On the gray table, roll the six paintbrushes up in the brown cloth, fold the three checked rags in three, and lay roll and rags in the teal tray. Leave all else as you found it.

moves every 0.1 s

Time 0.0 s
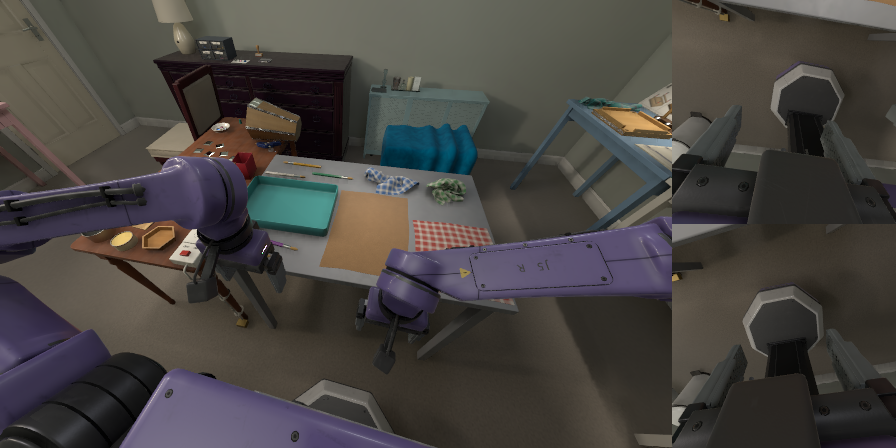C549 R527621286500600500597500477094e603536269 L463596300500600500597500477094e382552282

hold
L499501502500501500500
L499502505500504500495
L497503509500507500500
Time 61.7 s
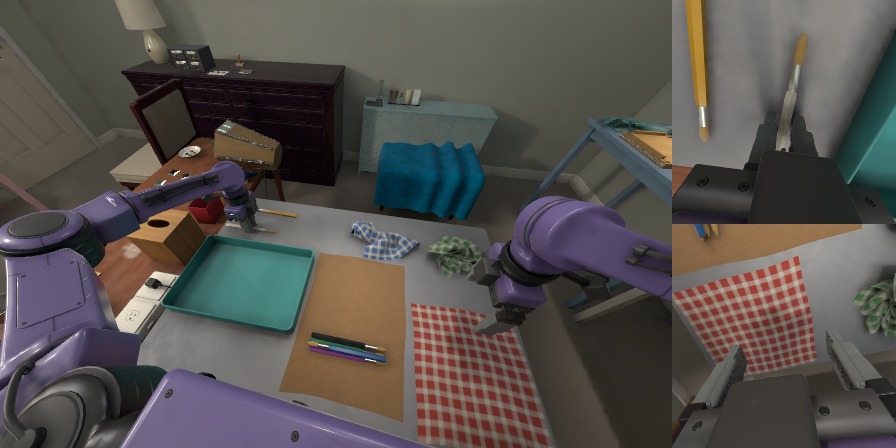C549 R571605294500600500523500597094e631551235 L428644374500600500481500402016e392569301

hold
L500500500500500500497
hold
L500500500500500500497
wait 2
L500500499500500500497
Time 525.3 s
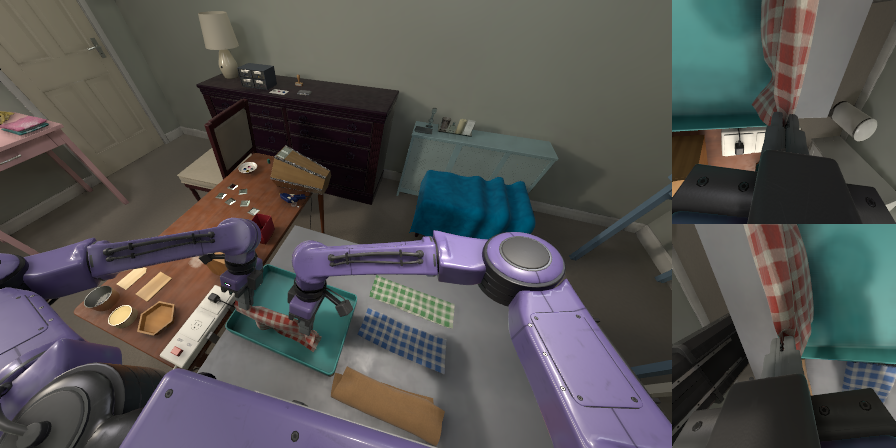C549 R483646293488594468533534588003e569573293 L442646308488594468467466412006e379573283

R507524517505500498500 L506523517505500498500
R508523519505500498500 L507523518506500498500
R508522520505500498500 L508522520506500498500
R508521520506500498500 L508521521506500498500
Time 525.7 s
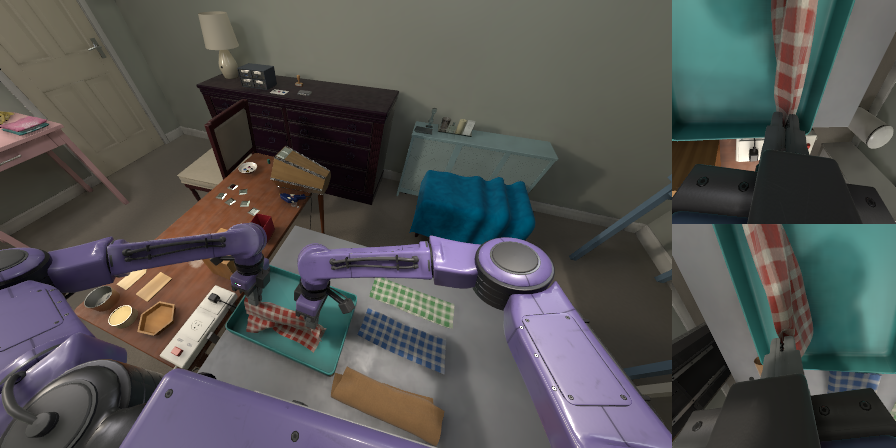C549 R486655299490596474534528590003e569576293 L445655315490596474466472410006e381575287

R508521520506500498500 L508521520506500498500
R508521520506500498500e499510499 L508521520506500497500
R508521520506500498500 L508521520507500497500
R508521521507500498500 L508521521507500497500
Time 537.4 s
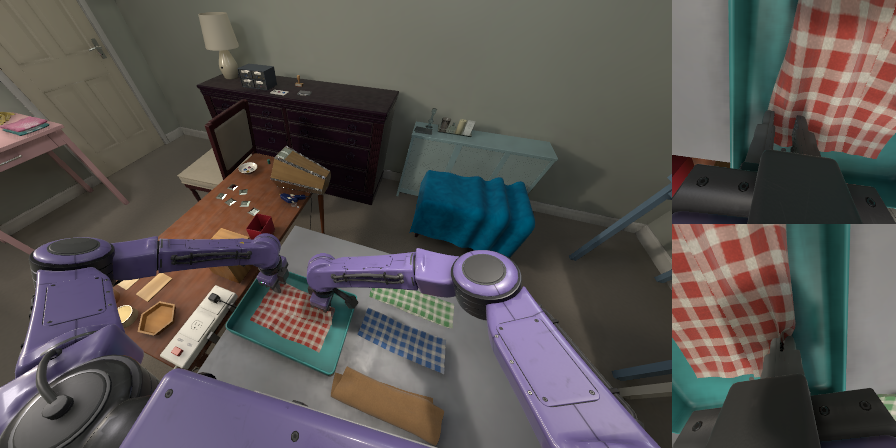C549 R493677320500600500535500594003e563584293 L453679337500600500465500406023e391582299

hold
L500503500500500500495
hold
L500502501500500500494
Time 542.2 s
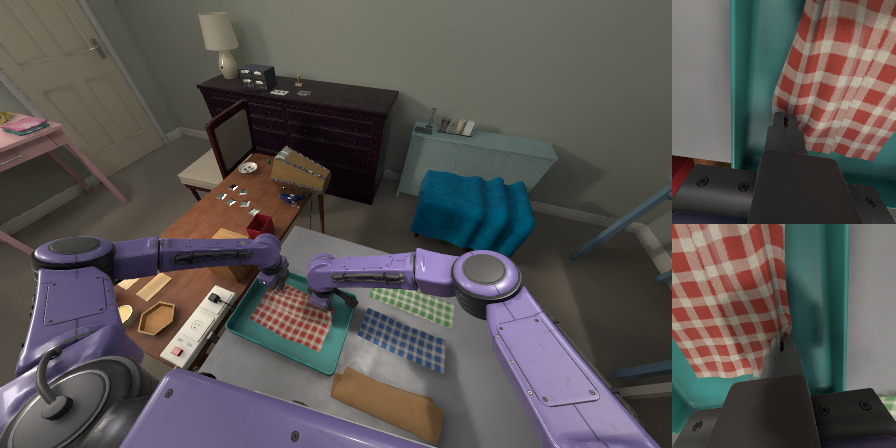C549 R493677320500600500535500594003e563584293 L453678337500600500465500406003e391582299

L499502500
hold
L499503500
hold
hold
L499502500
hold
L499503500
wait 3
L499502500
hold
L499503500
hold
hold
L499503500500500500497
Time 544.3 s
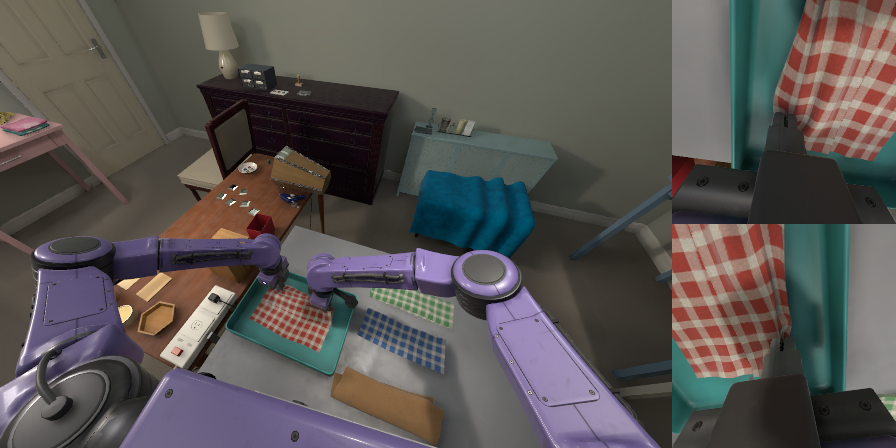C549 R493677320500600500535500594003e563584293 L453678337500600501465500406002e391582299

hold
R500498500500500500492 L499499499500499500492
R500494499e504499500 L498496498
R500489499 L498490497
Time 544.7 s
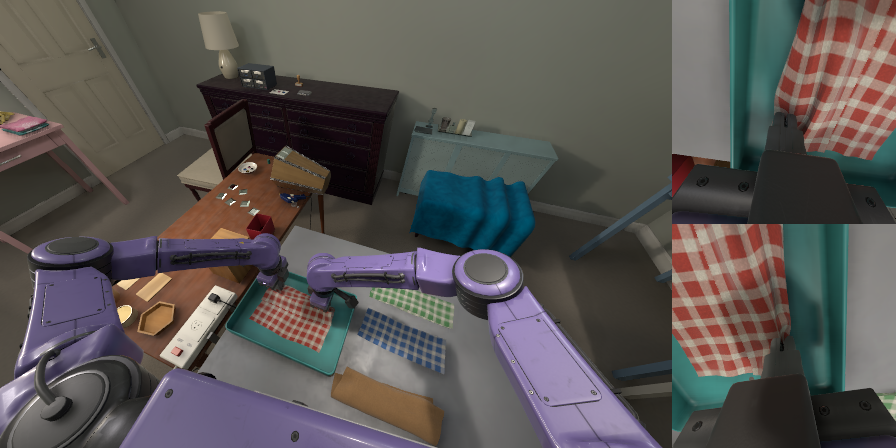C549 R493676319499600500535500594003e564583293 L453678337500600500465500406002e391582298

R499485498 L498484496500500500500
R499480497 L498478495
R498478495 L497475493
R497476493 L496474491
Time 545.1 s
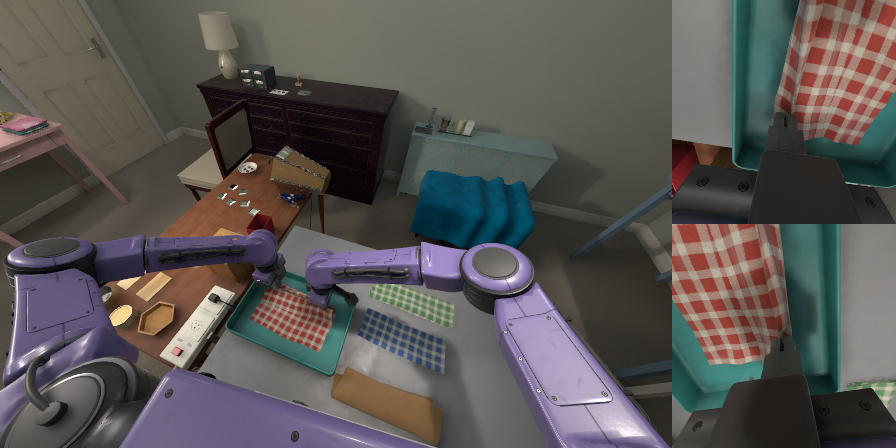C549 R492669318499600500535500594003e565580293 L452670335500600501465501406002e388579296

R497476491499500499500e502486501 L495473490499500501500
R496476489e504487500 L495473489
R496477488498500500500 L495473488e489493486
R496478487 L495474488499500500500e489495485
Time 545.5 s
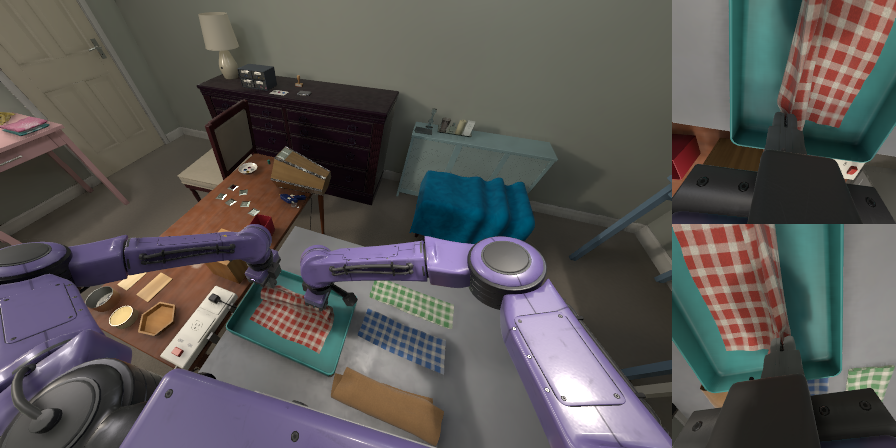C549 R491661314500600499535501594003e566575294 L450661331500600500465500406002e384576291

R495478487 L495475487498500500500e490498485
R495478487499500500500 L495474488498500501500
R495478488 L494474488
R496478487498500500500 L494474488499500501500
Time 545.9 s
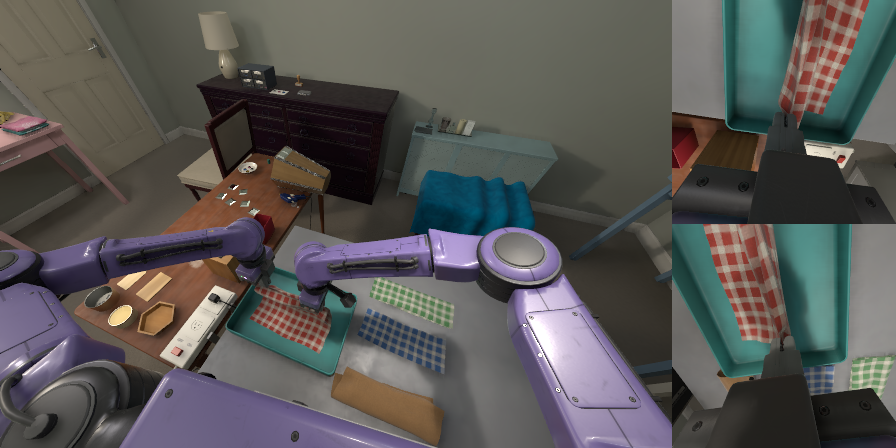C549 R489653310499600498535502594003e567570293 L449652327499600498465498406002e380575286

R496477487498500501500 L495474488498500501500
R496476488498500501500 L495473488
R496476488498500501500 L495473488497500501500
R497476490497500501500 L495473488497500502500
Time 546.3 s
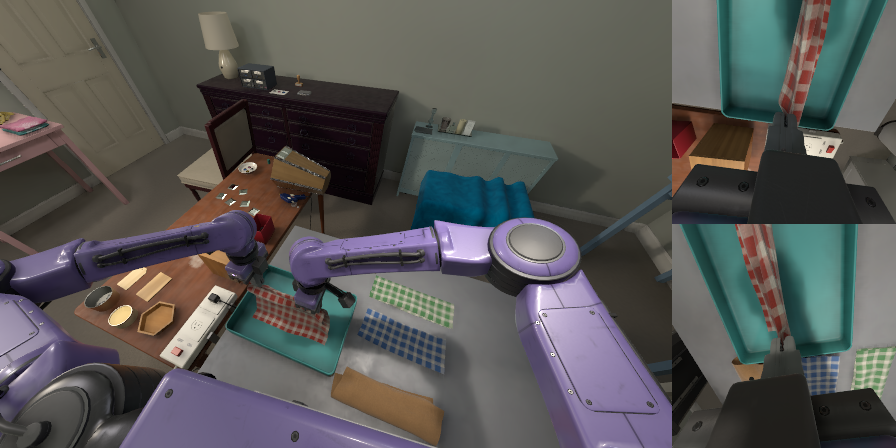C549 R488644306498600496535505594003e567564293 L447642322499600496465496406002e378573281

R497476490496500501500e504489498 L495474489496500502500
R497477492496500501500e502493499 L496477491497500502500
R498480493 L496480492497500502500
R498485495498500500500 L497484494
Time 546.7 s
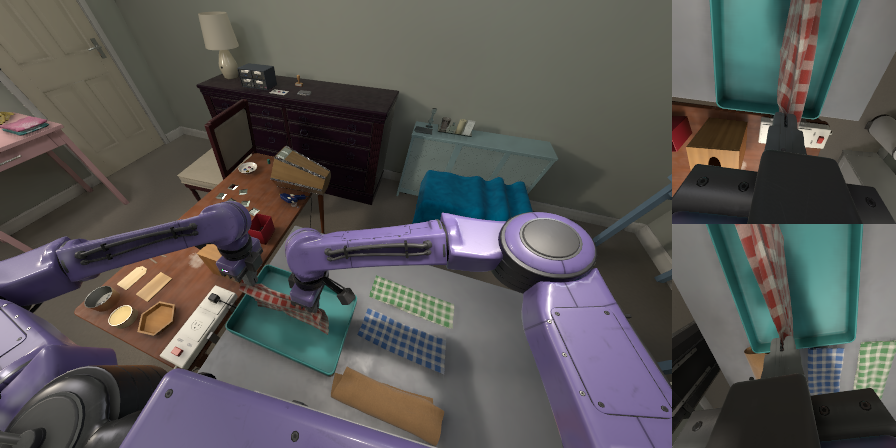C549 R487637303497600492535509593003e568561293 L445634319496600492465492407002e377572279

R499489496498500500500 L498488495498500501500
hold
L499497499
hold
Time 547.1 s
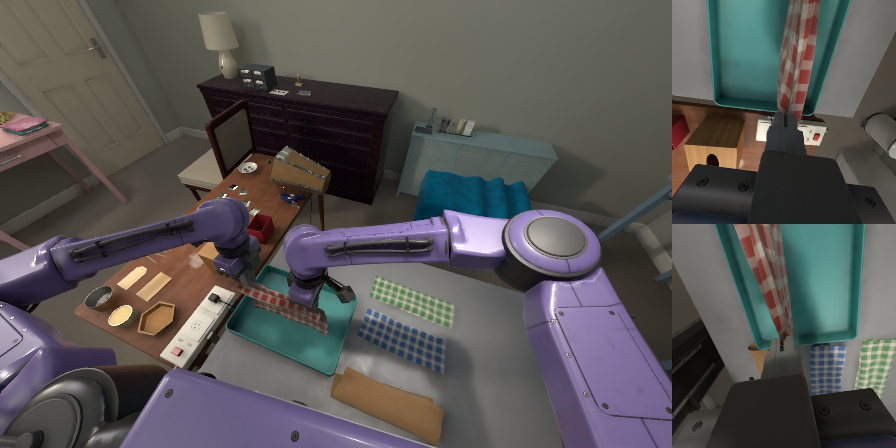C549 R486635302497599490535510593003e569560292 L445632318496600491465490407002e376572278

hold
hold
hold
hold
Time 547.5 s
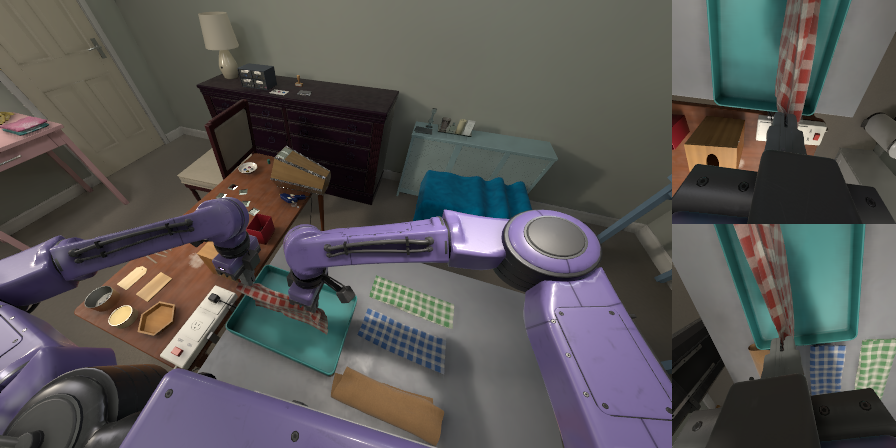C549 R487635302497599490535510593003e569560292 L445632318496600491465490407002e376572278

hold
hold
hold
hold
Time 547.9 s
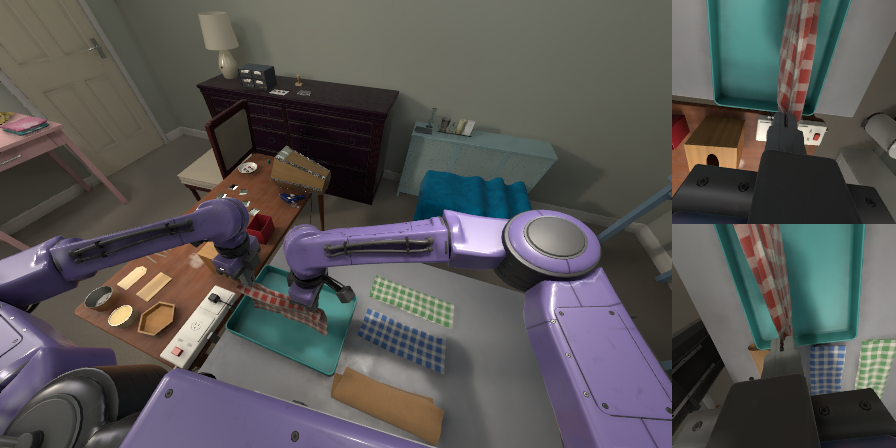C549 R487635302497599490535510593003e569560292 L445632318496600491465490407002e376572278

hold
hold
hold
R501502501 L501500501
R502505503 L502500503
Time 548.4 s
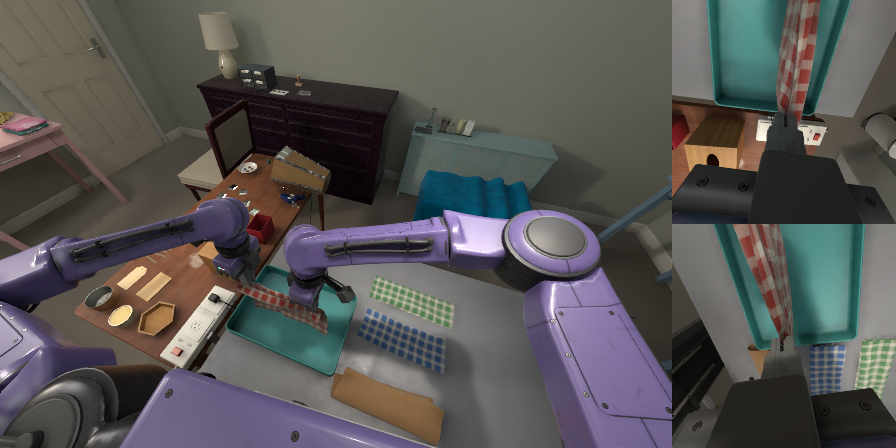C549 R487635303497599490535510593003e569560292 L445632318496600491465490407002e377572278

R503509506501500500500 L504499505
R503513508502500500500 L505500507501500499500
R504516512504500499500 L507503511503500498500
R506518515505500498500 L507507514505500498500
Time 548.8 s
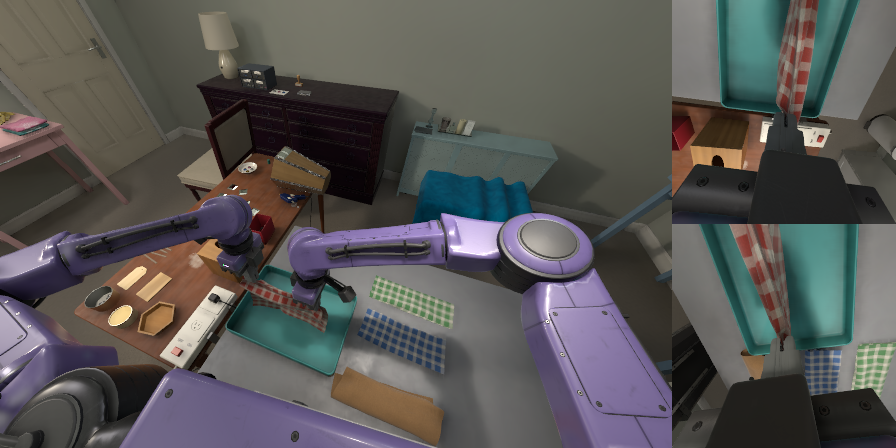C549 R488640306497600493535508593003e568562293 L447632321497600493465492407002e377571280

R507518518506500497500e499509501 L508512517506500498500
R507518519506500497500 L508516518506500498500
R508519519505500498500 L508518519505500498500
R507519518 L507518518
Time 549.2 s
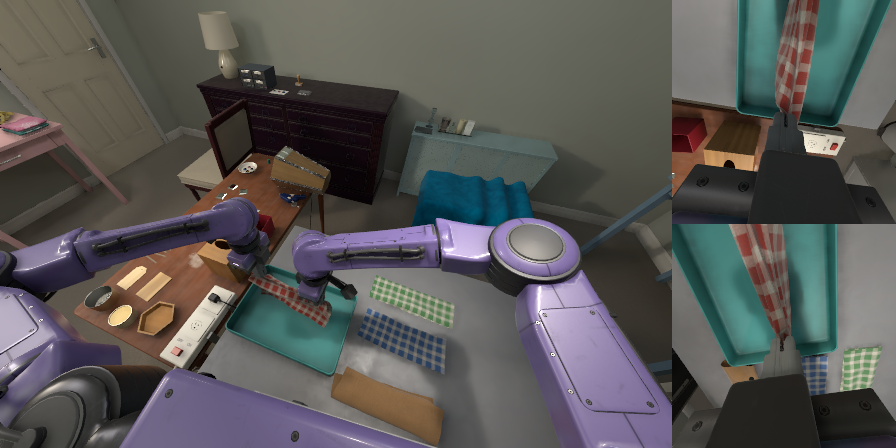C549 R490646312500600499535501594003e568564293 L450637328499600499465499406002e379571283

R507518518 L506518518
R507518517 L506518518
R507518518 L507518517
R507518517e500516501 L507518517
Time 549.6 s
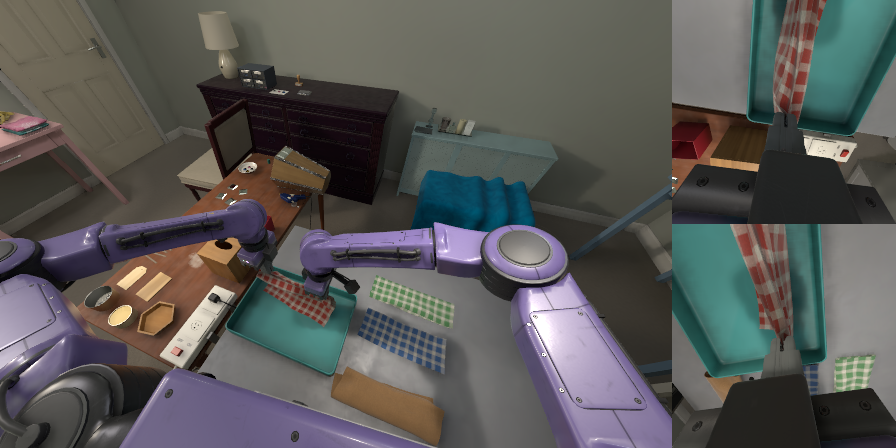C549 R492652319500600499535501594003e567568293 L452644334500600499465499406002e382572289

R507519517 L507518517
R508519517e500511501 L506518517e511506514
R507519517e498514500 L506518517e512508513
R507518516501500500500e498515500 L506518517501500500500
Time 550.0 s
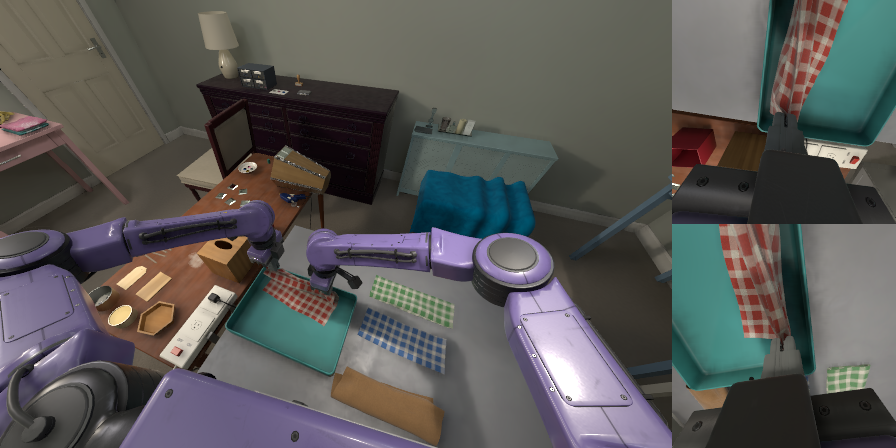C549 R495659325500600499535501594003e567574294 L454650340500600499465499406002e386573294

R504518511505500498500e496512500 L504518512504500499500
R502518505510500496500 L502518505507500497500
R499515496514500495500 L498516494510500496500
R496511490516500494500 L494513486511500496500
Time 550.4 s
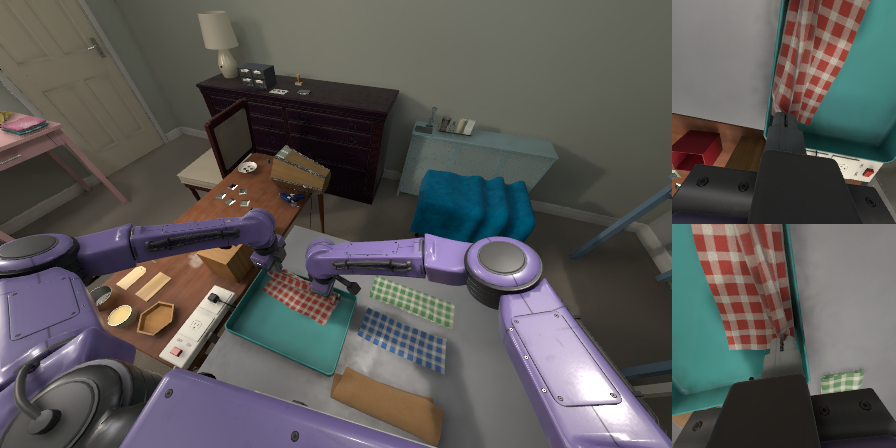C549 R495664326503600509535491593003e565576293 L455656341502600506465506407002e386576294

R496508487516500494500 L493511482511500496500
R496507488515500494500 L493511481510500496500
R497507489513500495500e484494500 L493512480509500497500
R496507490513500495500e482498500 L493512481509500497500
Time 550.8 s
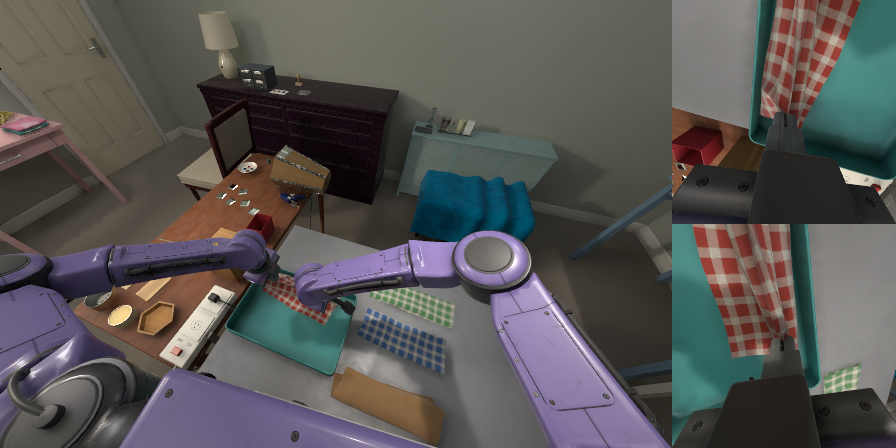C549 R494667322510595528533470589003e560572294 L452661334507598519466521408002e381577286

R496507490513500495500 L493513480509500497500
R497507490513500495500e483504498 L493513481509500497500e493500484
R496508489512500495500e487512497 L493515482508500497500e491501479
R497509490511500495500e490519498 L494516484508500496500
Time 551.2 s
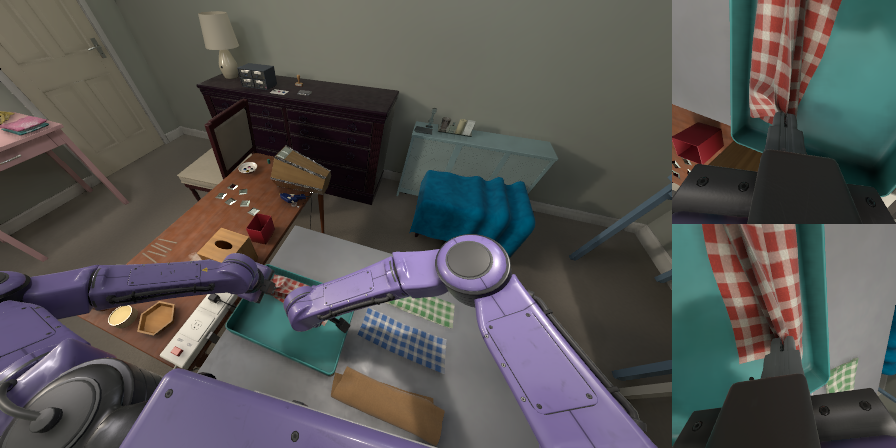C549 R492670319516589542531455584003e554573293 L450666328511595530467532411002e377577279

R497509491511500496500e487520497 L494518485507500497500
R497509491511500496500e487517497 L495518486507500497500e496501488
R497509491510500496500e487515496 L495517487507500498500e497503491
R498508492508500497500e488516496 L496515489506500498500
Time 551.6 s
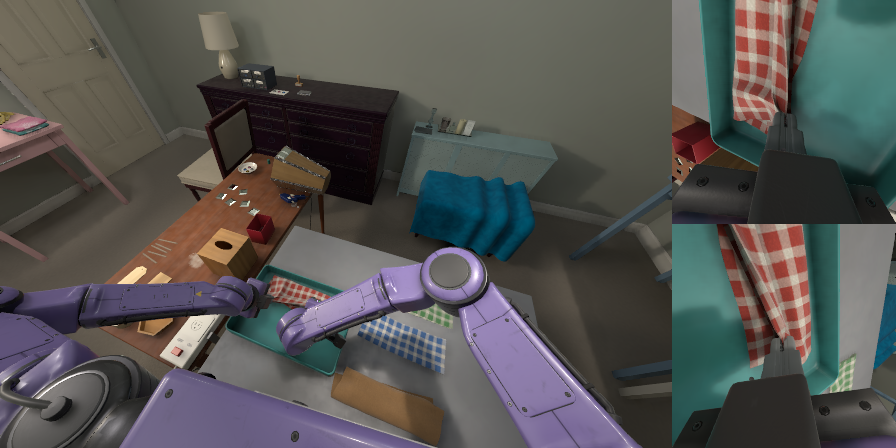C549 R491674315520582553528443577003e550580292 L448672323514592538468540414002e375578274

R498505494506500498500e493514497 L497511492504500498500
R499504496505500498500e496513497 L498508494503500499500
hold
hold
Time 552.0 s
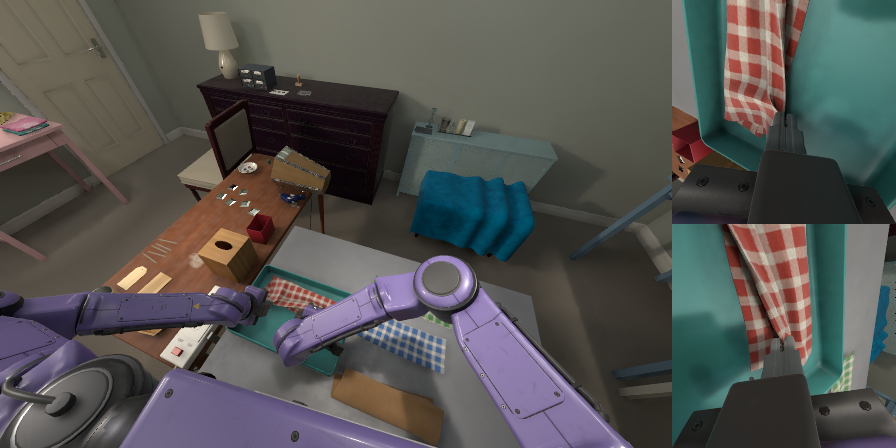C549 R491675314521579558527439574003e548585291 L447675321515590541468543416002e375578273

hold
hold
R500497500498500501500e506502501 L500497501499500500500
R500494500496500502500e512504502 L500494503498500501500
R501491501493501503500e520507502 L501489504496500502500
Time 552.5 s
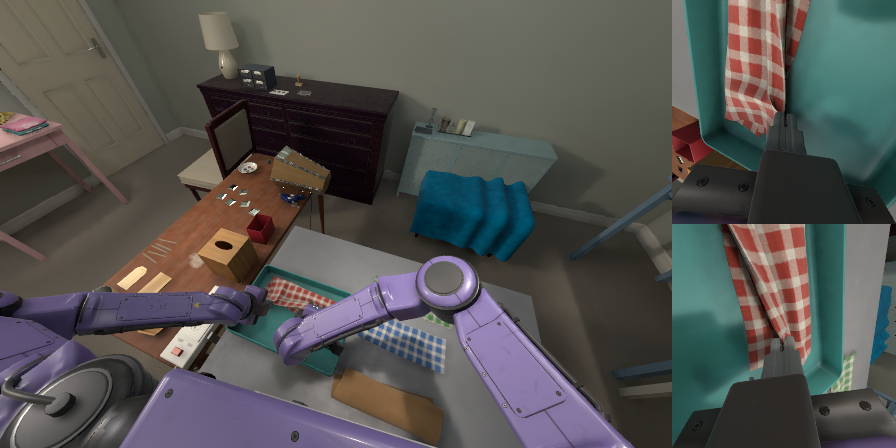C549 R491675314521580556528440575003e550585291 L447674321515591540468542415002e375578272

R502488502491501503500e522501503 L502485505494499503500
R502484503488501504500e523497503 L502480506492499503500
R501481503486500505500 L502476507490500504500
R500478502485500506500 L502473507489500504500
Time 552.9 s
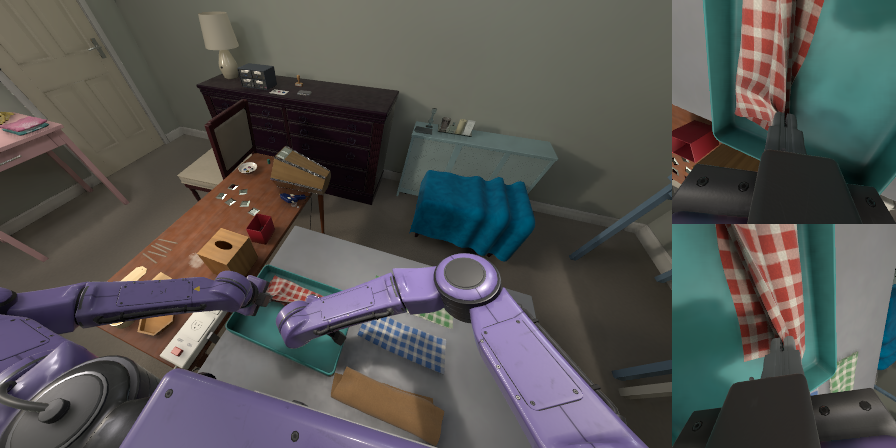C549 R491669315517588544531452582003e558585292 L448668323512594532468534412002e375577273

R500477500485500506500 L502472506489500504500
R500477498486500506500 L502471505490500504500
R499476497486500505500 L502471503490500504500
R498476496486500505500 L501471502490500504500
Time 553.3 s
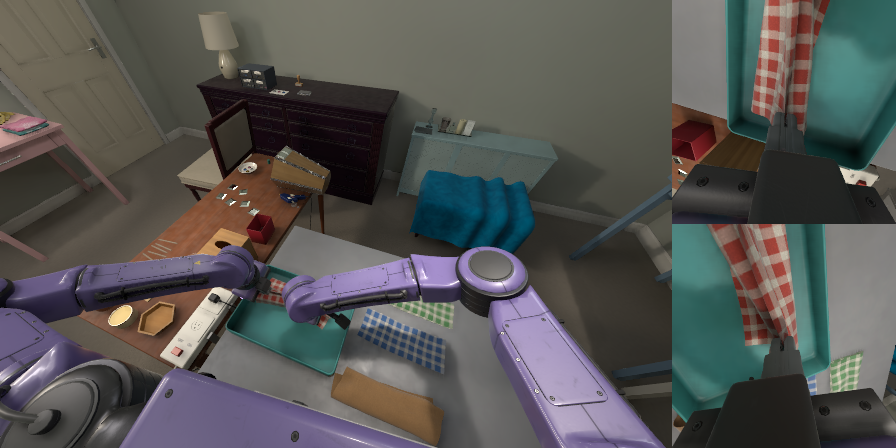C549 R491661314510595529534470589003e564581293 L448658325507598520466521408002e376576276

R498476494486500505500 L501470501490500504500
R498476493487500505500 L500470499490500503500
R497475491487500505500 L500470497491500503500e504497506
R496474489488500504500 L499470495491500503500e503498504
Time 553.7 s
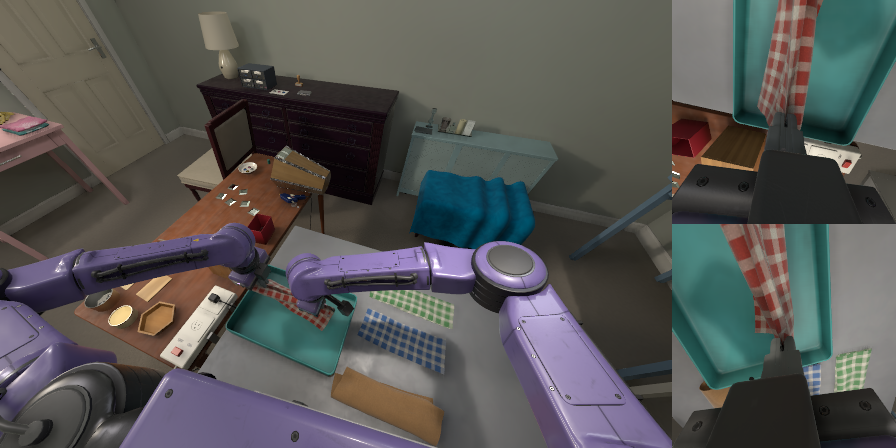C549 R490653312505599513535486593003e568578293 L448647325503600508466509407002e377574278

R495473487488500504500 L497471492491500504500
R495473486490500504500 L496471490492500503500
R495474485490500504500 L495473489493500503500
R495476486492500503500 L496476489493500503500
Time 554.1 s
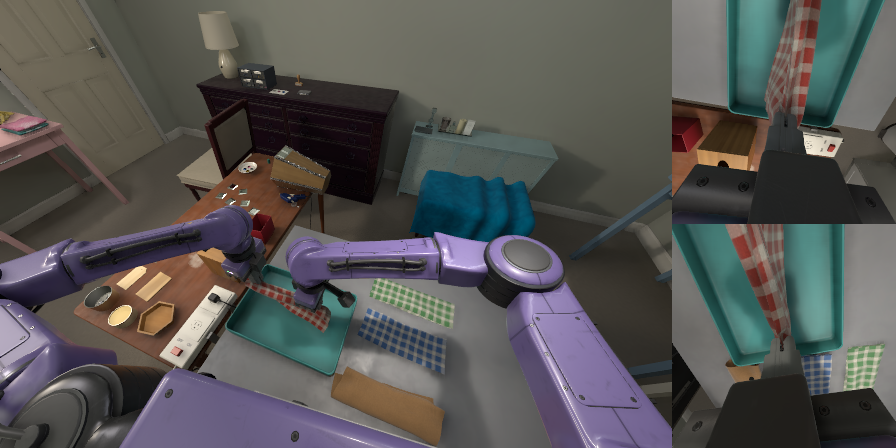C549 R488643307500600500535500594003e570574293 L447637322500600499465499406002e377572278

R496479488493500502500e502495500 L496480490494500503500
R496485491495500501500e501497500 L497484492495500502500
R497489493496500501500 L498489494
L499493496
